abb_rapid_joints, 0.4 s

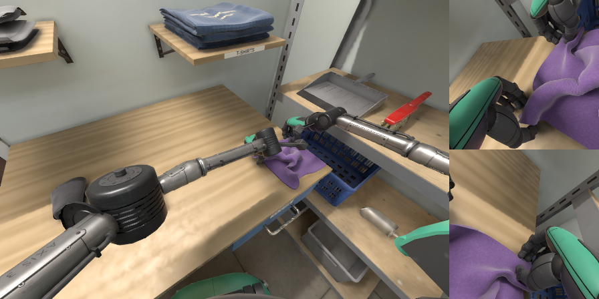R joints 50 65 -59 80 69 -37 3, 578 -405 816, 5 -4 -100, 98 20 4, 13, tips 15 37 122, 21 64 125, 4 66 125, -12 62 122, -27 65 109. L joints 67 -19 -86 50 25 -64 68, 510 -240 816, 4 -1 -100, -97 23 -4, 37, tips 15 -21 124, 21 -73 125, 4 -73 125, -13 -73 122, -28 -76 110. Torso joints 267. Base. Head -12 42. Camera 124 -17 1320, 66 -16 -74, -21 -98 2
T_ROB_R: MoveAbsJ [50.5,64.6,-59.1,80.3,69.1,-36.8,2.7], vmax, fine, tool0;
T_ROB_R: g_MoveTo 12.8;
T_ROB_R: Set_thumb [15.3,36.9,122.0];
T_ROB_R: Set_index [20.8,63.5,124.6];
T_ROB_R: Set_middle [4.1,65.8,124.9];
T_ROB_R: Set_ring [-12.5,62.4,121.7];
T_ROB_R: Set_little [-27.4,64.6,109.2];
T_ROB_L: MoveAbsJ [67.2,-19.3,-86.4,50.3,24.8,-64.2,67.8], vmax, fine, tool0;
T_ROB_L: g_MoveTo 37.1;
T_ROB_L: Set_thumb [15.1,-20.9,123.9];
T_ROB_L: Set_index [20.9,-73.1,125.1];
T_ROB_L: Set_middle [4.0,-72.8,125.4];
T_ROB_L: Set_ring [-12.9,-73.4,121.6];
T_ROB_L: Set_little [-27.9,-75.5,109.6];
Set_torso [267.2];
Set_base [0.0,0.0,0.0];
Set_head [-12.1,42.1];

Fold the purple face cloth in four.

T_ROB_R: MoveAbsJ [50.3,64.4,-59.3,79.9,69.2,-36.6,2.4], vmax, fine, tool0;
T_ROB_R: g_MoveTo 16.1;
T_ROB_R: Set_thumb [15.3,32.0,124.0];
T_ROB_R: Set_index [20.9,62.1,124.7];
T_ROB_R: Set_middle [4.1,64.6,125.1];
T_ROB_R: Set_ring [-12.5,60.4,121.7];
T_ROB_R: Set_little [-27.4,62.5,109.2];
T_ROB_L: MoveAbsJ [67.2,-19.5,-86.4,49.9,24.9,-64.0,67.7], vmax, fine, tool0;
T_ROB_L: g_MoveTo 30.2;
T_ROB_L: Set_thumb [15.2,-22.3,125.0];
T_ROB_L: Set_index [20.9,-71.9,126.1];
T_ROB_L: Set_middle [4.1,-70.6,125.3];
T_ROB_L: Set_ring [-12.9,-70.4,121.6];
T_ROB_L: Set_little [-27.9,-72.5,109.6];
Set_base [0.0,-0.2,0.0];
Set_head [-12.2,42.1];
